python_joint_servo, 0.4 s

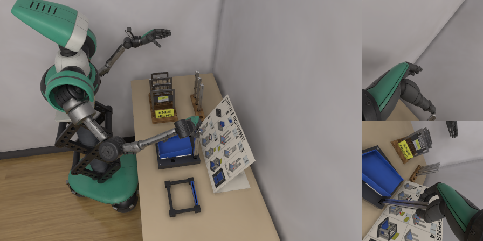R joints 42 44 -2 80 80 -90 -95, 568 -371 241, 53 -1 -85, 3 100 0, 15, tips 15 30 124, 24 60 126, 6 61 125, -10 43 56, -22 42 51. L joints -1 6 14 138 22 -38 66, 499 252 374, 80 -59 -5, -58 -76 -29, 96, tips 15 12 123, 21 -106 124, 4 -106 125, -13 -107 122, -28 -104 102. Torso joints 317. Base. Camera 332 -1114 1209, 14 65 -75, 98 -18 3
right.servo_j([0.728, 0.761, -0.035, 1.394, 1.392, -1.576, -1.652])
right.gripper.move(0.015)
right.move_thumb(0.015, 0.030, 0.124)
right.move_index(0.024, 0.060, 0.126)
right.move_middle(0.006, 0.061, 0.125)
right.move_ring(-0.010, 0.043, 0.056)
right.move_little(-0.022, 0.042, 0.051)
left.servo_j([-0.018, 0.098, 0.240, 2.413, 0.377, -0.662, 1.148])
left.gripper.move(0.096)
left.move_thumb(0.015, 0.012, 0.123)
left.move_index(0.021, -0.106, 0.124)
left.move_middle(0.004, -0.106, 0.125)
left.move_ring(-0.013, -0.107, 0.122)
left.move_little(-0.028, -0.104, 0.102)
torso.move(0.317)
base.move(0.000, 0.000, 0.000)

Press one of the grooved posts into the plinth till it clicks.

right.servo_j([0.703, 0.759, -0.029, 1.404, 1.383, -1.554, -1.647])
right.gripper.move(0.000)
right.move_thumb(0.017, 0.044, 0.120)
right.move_index(0.023, 0.053, 0.123)
right.move_middle(0.005, 0.055, 0.123)
right.move_ring(-0.010, 0.043, 0.055)
right.move_little(-0.022, 0.042, 0.050)
